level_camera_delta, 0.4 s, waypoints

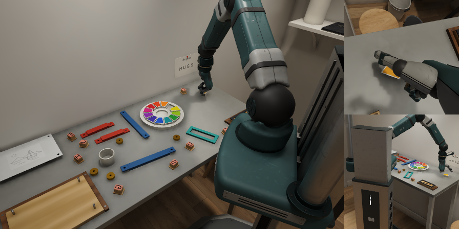R 141 640 1065, -55 80 24, 73 60 -32, 0, tips 97 56 82, 22 42 61, 5 40 64. Base. Camera 672, 2 60 80, 100 -3 0

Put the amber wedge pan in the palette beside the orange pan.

R493533504500500500500t500500500i500500500m500500500 B500500500
